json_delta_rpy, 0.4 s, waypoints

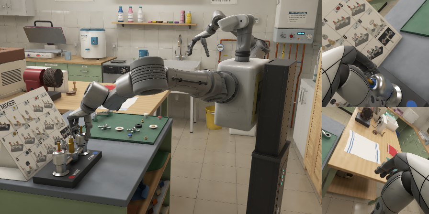R 445 -400 1238, 0 0 -100, 100 0 0, 104, tips 9 -10 133, 25 112 135, 7 113 135, -11 113 131. L 559 484 971, 0 0 -100, -100 1 0, 43, tips 14 -21 134, 25 -80 135, 7 -80 135, -11 -47 60. Base. Camera -352 1361 1464, 49 -82 -28, -86 -52 2

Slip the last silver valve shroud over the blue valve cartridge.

{"right": {"position": {"x": -0.1, "y": -0.1, "z": 0.0}}, "left": {"position": {"x": 0.0, "y": 0.1, "z": 0.2}, "grip": 0.30, "thumb": {"thumb_x": 0.0, "thumb_y": 0.1, "thumb_z": 0.0}, "index": {"index_x": 0.3, "index_y": -0.6, "index_z": 0.0}, "middle": {"middle_x": -0.1, "middle_y": -0.1, "middle_z": 0.0}, "ring": {"ring_x": 0.0, "ring_y": -0.1, "ring_z": 0.0}}}
